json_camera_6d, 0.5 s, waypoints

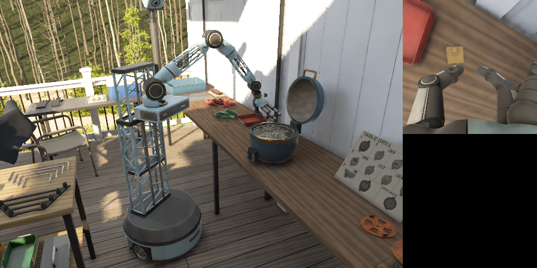R 487 -136 2238, 37 80 47, 64 15 -76, 27, tips 0 -26 176, 30 125 157, 0 25 178, -30 125 157. Base. Camera 894, -5 -92 -38
{"arm": {"position": [0.487, -0.136, 2.238], "rotation": [0.674, -0.581, 0.456, 0.637, 0.145, -0.757], "gripper": 0.027, "thumb": [0.000, -0.026, 0.176], "index": [0.030, 0.125, 0.157], "middle": [0.000, 0.025, 0.178], "ring": [-0.030, 0.125, 0.157]}, "base": [0.000, 0.000, 0.000]}

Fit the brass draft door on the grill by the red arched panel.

{"arm": {"position": [0.504, -0.087, 2.325], "rotation": [0.689, -0.304, 0.658, 0.725, 0.257, -0.639], "gripper": 0.028, "thumb": [0.000, -0.027, 0.176], "index": [0.030, 0.125, 0.157], "middle": [0.000, 0.025, 0.178], "ring": [-0.030, 0.125, 0.157]}, "base": [0.000, 0.000, 0.000]}
